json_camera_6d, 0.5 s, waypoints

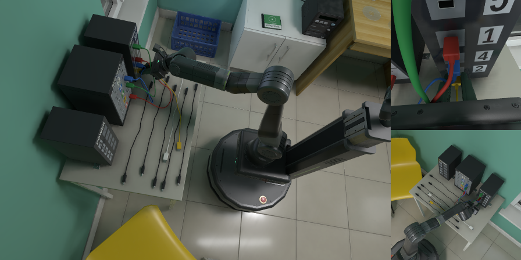R -233 -269 1064, -86 6 51, 16 -92 37, 17. Base. Camera 1754, 11 -36 -93
{"arm": {"position": [-0.233, -0.269, 1.064], "rotation": [-0.489, -0.399, -0.776, 0.155, -0.915, 0.372], "gripper": 0.017}, "base": [0.000, 0.000, 0.000]}

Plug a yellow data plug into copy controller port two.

{"arm": {"position": [-0.231, -0.269, 1.063], "rotation": [-0.493, -0.399, -0.773, 0.155, -0.915, 0.373], "gripper": 0.032}, "base": [0.000, 0.000, 0.000]}
